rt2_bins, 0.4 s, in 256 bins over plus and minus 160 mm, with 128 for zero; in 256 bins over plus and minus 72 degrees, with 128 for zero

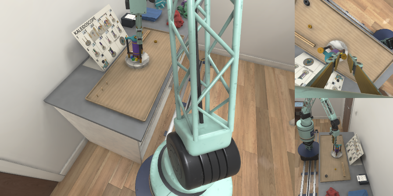R 696 -277 226, 0 0 -100, -84 54 0, 33. Base. Camera 37 166 718, 46 -35 -82, -61 -79 0

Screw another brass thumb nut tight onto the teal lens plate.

0 128 128 128 128 128 191 207 128 128 128
